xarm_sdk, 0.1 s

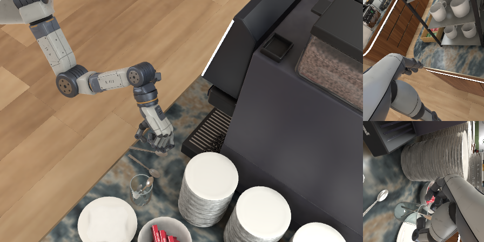R 366 -583 143, -37 -39 -84, 80 -60 -7, 21, tips 16 22 106, 17 72 108, 7 43 74, -10 40 66, -21 39 60. L 525 -82 388, 0 0 -100, -100 0 0, 96, tips 15 12 123, 21 -106 124, 4 -106 125, -13 -107 122, -28 -104 102. Camera 240 -1257 1322, 16 53 -83, 98 -15 10
right.set_servo_cartesian([365.8, -583.3, 142.9, -175.0, 32.0, 55.6])
right.set_gripper_position(183)
right.move_thumb(16.1, 22.0, 106.1)
right.move_index(16.9, 71.9, 108.0)
right.move_middle(6.6, 43.5, 74.0)
right.move_ring(-9.6, 39.9, 66.3)
right.move_little(-21.3, 39.4, 59.7)
left.set_servo_cartesian([524.8, -82.3, 388.5, 180.0, 0.0, -89.9])
left.set_gripper_position(850)
left.move_thumb(15.0, 12.0, 123.1)
left.move_index(21.1, -105.7, 124.2)
left.move_middle(4.0, -106.2, 125.3)
left.move_ring(-12.5, -106.9, 121.5)
left.move_little(-28.1, -104.4, 102.2)

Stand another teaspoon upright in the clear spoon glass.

right.set_servo_cartesian([373.0, -573.5, 133.1, -175.9, 27.3, 47.4])
right.set_gripper_position(186)
right.move_middle(6.6, 43.7, 73.4)
right.move_ring(-9.7, 39.9, 66.0)
right.move_little(-20.7, 39.5, 59.1)
left.set_servo_cartesian([524.8, -82.4, 388.4, 179.9, 0.0, -89.9])
